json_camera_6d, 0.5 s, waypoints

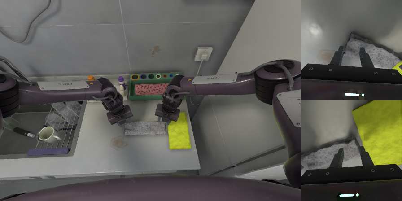R 70 112 776, -10 56 82, 96 29 -7, 40. L -137 120 770, 11 55 83, 92 -37 13, 40. Base. Camera 768, 0 -56 -83
{"right": {"position": [0.070, 0.112, 0.776], "rotation": [0.277, -0.778, 0.564, 0.955, 0.287, -0.073], "gripper": 0.040}, "left": {"position": [-0.137, 0.120, 0.770], "rotation": [-0.379, -0.746, 0.547, 0.919, -0.373, 0.128], "gripper": 0.040}, "base": [0.000, 0.000, 0.000]}

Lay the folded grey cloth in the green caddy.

{"right": {"position": [0.067, 0.130, 0.783], "rotation": [-0.048, -0.826, 0.562, 0.991, 0.029, 0.127], "gripper": 0.043}, "left": {"position": [-0.132, 0.139, 0.778], "rotation": [-0.062, -0.825, 0.562, 0.991, -0.120, -0.067], "gripper": 0.043}, "base": [0.000, 0.000, 0.000]}
